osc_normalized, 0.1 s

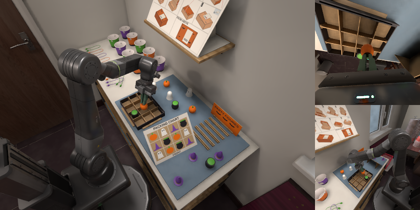R 435 152 129, -32 -12 -94, 34 -94 0, 7. Base. Camera 184 -447 883, 31 55 -78, 84 -54 -4

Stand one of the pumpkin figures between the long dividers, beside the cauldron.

[-0.007, 0.020, -0.028, 0.002, 0.003, -0.043, 0.93, 0.000, 0.000, 0.000]
